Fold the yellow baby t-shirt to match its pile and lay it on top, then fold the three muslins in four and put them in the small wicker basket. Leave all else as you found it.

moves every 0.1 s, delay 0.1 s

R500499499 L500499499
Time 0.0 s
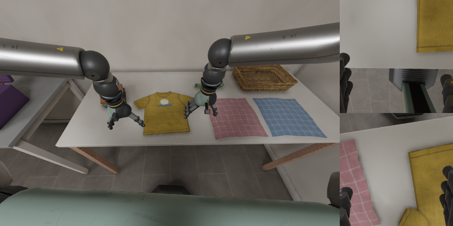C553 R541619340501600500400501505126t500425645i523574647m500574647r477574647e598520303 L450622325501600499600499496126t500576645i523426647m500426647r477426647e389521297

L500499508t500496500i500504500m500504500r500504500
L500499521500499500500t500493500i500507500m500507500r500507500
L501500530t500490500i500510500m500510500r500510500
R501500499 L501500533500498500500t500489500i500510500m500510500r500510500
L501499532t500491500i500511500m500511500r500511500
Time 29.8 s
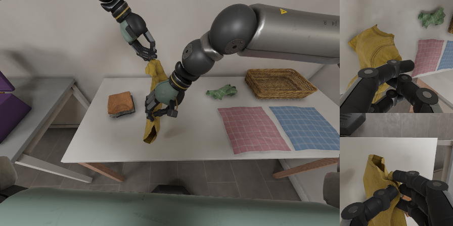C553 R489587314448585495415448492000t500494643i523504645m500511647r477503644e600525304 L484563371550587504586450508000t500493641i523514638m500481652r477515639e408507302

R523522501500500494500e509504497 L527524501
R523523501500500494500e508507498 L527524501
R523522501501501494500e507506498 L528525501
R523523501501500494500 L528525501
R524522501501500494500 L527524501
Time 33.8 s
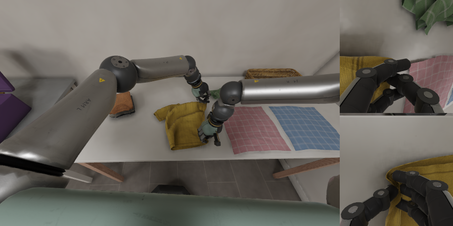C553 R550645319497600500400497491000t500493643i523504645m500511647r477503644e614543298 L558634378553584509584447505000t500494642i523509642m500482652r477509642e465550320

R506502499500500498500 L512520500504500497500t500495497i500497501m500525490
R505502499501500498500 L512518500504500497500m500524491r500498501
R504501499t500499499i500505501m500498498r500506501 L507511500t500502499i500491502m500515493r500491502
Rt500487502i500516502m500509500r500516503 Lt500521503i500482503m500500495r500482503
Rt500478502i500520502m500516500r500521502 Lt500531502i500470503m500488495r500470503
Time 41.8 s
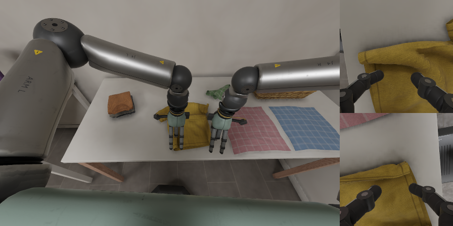C553 R556631320500600499487500401040t500469645i523602630m500526646r477602629e616526293 L508631322500600501497499600039t500530645i523400632m500473646r477401632e441530320

R499511499501496500500 L498511486499496500500
R499512499500497500500r500502498 L498513488499497500500
R499512499500497500500 L498513488500498500500r500497498
R499512499500497500500 L499512488500498500500
R499511499500497500500 L499511488500498500500r500496496
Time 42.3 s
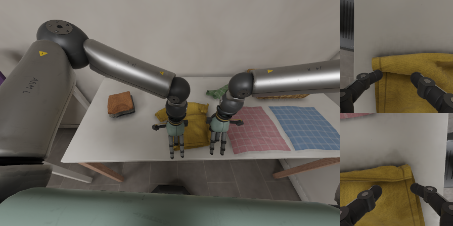C553 R555637320500600500497500400041t500470645i523603629m500528646r477601631e615529295 L507637315500600500488500599040t500530645i523400632m500472647r477401632e442531321

R499507499 L499507492r500498498
hold
hold
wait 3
R499498499
hold
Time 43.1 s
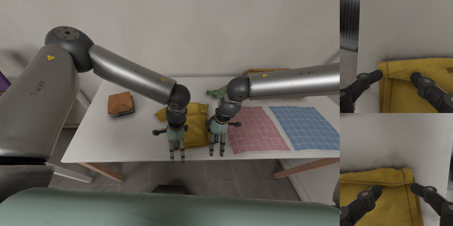C553 R555640320500600500499500400041t500470645i523603629m500528646r477601631e614531296 L507640312500600500486500599040t500530645i523400632m500472647r477397629e443534321

hold
hold
R498504499 L498504500500499499500
R498508499499499500500 L497509500499499499500
R498510500498499500500 L496511500498499500500
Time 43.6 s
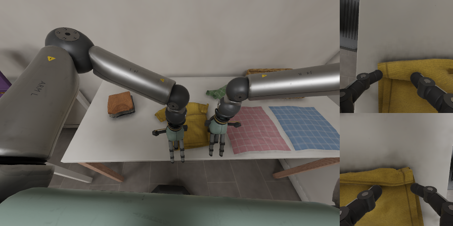C553 R555641320500600500500500400041t500470645i523603629m500528646r477601631e614532297 L506641312500600499485501599040t500530645i523400632m500472647r477397629e442535322

R498509500 L497510501498498500500
R499510499499499500500e495503505 L497510500
R499509499499499500500 L497510500499499499500
R498506500t500502500i500499501m500497500r500501499 L498507500
R499504499t500506499i500496504m500492499r500499500 L499504500
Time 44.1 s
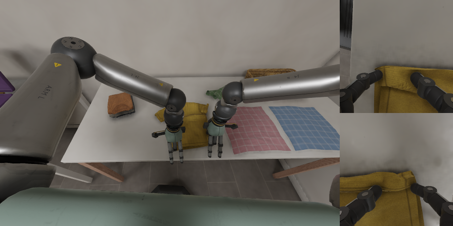C553 R555647320500600497501497400041t500470645i523603629m500528646r477601631e612534299 L505647312501600496483504598040t500530645i523400632m500472647r477397629e441539322

R499503499t500509498i500494505m500487497r500496504 L499503499
R500502499t500507499i500494505m500491498r500494505 L499502498
R503501499500499500500i500494505m500496499r500495504 L498501498
R506500500500498500500i500494505m500500501 L497501499
R508499501500498500500r500499500 L497501499
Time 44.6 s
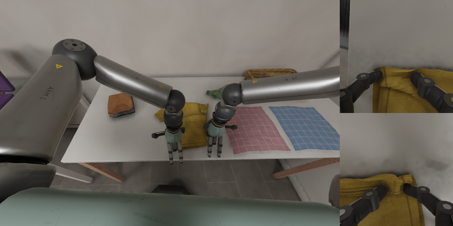C553 R556648320500600497502497400022t500478644i523596635m500517644r477594636e612535299 L505649312501600496483504598040t500530645i523400632m500472647r477397629e441541322

R509499501500498500500t500500501i500500499m500502502r500502498 L496501499
R508499500500497500500i500504497r500504497 L496501498
R507499500i500505496r500506495e506505496 L496501498t500501501
R508499501500498499500i500506495r500507495e507508496 L495501499
R508500501500498499500i500505496r500505496e507508496 L495501499
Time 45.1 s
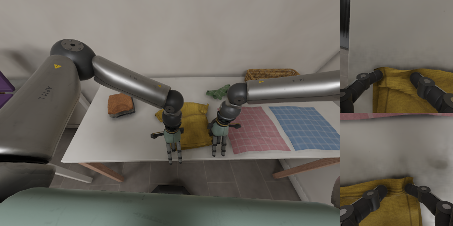C553 R560649321500600497506497400024t500478644i523595636m500520646r477594636e616536296 L504649312501600496483504599039t500529645i523400632m500472647r477397629e439541322

R508500500500497500500r500505495 L496501499
R508499500i500505496 L496501499
R508499500500498500500r500504497 L495501499
R507499500500498500500 L495501498
R504499500t500496500i500503497m500505500 Lt500502501
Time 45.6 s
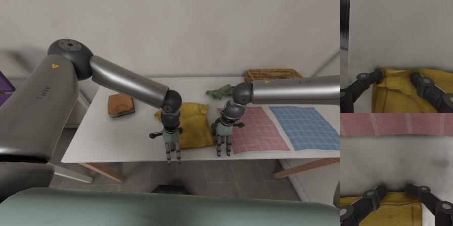C553 R565649321500600496511496401024t500478644i523600632m500520646r477597634e620538293 L502649312501600497483504599039t500529645i523400632m500472647r477397629e438541322

Rt500493500m500508500r500504496
Rr500504496
Ri500503497
R499498499
R496492499t500497500m500502500
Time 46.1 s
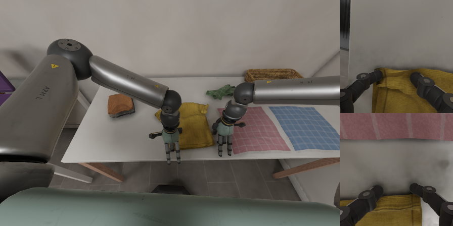C553 R566649321500600496511496401038t500471645i523600632m500527646r477598633e621538293 L502649312501600497483503599039t500529645i523400632m500472647r477397629e438541322

R493487498500501499500i500503497
R488490496
R485497495500501500500m500501500 Lt500502500
R484500495i500503498
R484500496 L498502499
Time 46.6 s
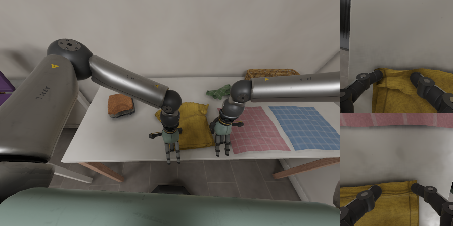C553 R561645320500600496510496401042t500469645i523599632m500529646r477598633e619537294 L502649312501600497483503599040t500530645i523400632m500472647r477397629e438541322

R490503497i500503497
R496506498
R499507499
R499507499
R499504499 L498501499
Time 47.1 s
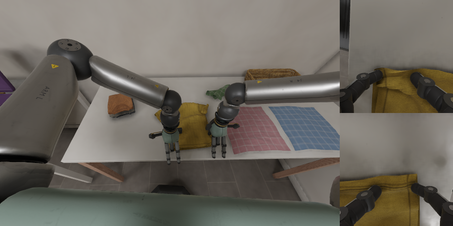C553 R558648319500600496510496401043t500469645i523602629m500529646r477598633e616538297 L502649312501600497483503599040t500530645i523400632m500472647r477397629e438541322

hold
Lt500502501
hold
Rt500501500m500499500 Lt500500501i500497498m500502500
Rm500497500 Lt500498500m500504499
Rt500506499i500496503m500491498r500502498 Lt500493498i500501500m500511497r500504504
Rt500510498i500494505m500485496r500499501 Lt500489497i500505504m500516495r500506505
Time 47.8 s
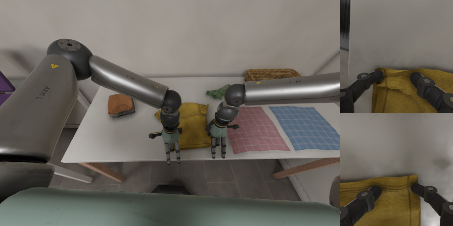C553 R558649319500600496510496401042t500469644i523603629m500529646r477598633e616539297 L502649312501600497483503599038t500529645i523399630m500474647r477397629e438541322

Rt500511498i500494505m500485496r500496503 Lt500489497i500506505m500514496r500506505
Rt500510498i500494505m500488497r500495504 Lt500491498i500506505m500510497r500506505
Rt500508499i500494505m500492499r500494504 Lt500493499i500506505m500506499r500506505
Ri500493505m500497501r500494504 Lt500496500i500507505m500502501r500507505
Rt500503500m500500501r500497502 Lt500498501i500507504m500500502r500506504
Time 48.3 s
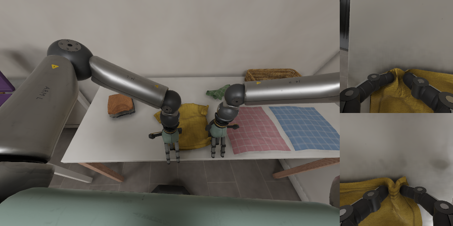C553 R558649319500600496510496401013t500481642i523595636m500511642r477593637e616539297 L502649312501600496483504599010t500518642i523406636m500490642r477405636e438541322

Rt500499501i500499500m500504502r500502498 Li500506504m500498502
Rt500496502i500508494m500508503r500509493 Lt500500501i500504502m500498502r500502501
Rt500494502i500512491m500510503r500510492 Lm500497501
Rm500508502r500511492 Lt500501501i500499499m500497501r500499499
Rt500496501i500506495 Li500495497m500498501r500497498
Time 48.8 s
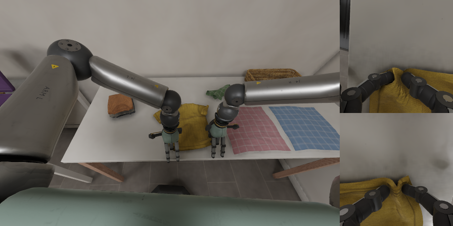C553 R558649319500600496510496401018t500481644i523597634m500517646r477596634e616539297 L502649312501600496483504598010t500516643i523414641m500489644r477412640e438541322

Rt500499501m500500501 Lt500501501i500494496m500498501r500496497
Rt500502500i500500499m500495499r500501500 Lt500502501i500493495m500498501r500495496
Rt500506498i500495504m500488496r500495504 Lt500503501i500490493m500497501r500491493
Rt500510497i500494505m500484494r500494505 Li500490492m500496501r500490492
Ri500494505r500491507 Lt500501501i500492493m500498501r500491493
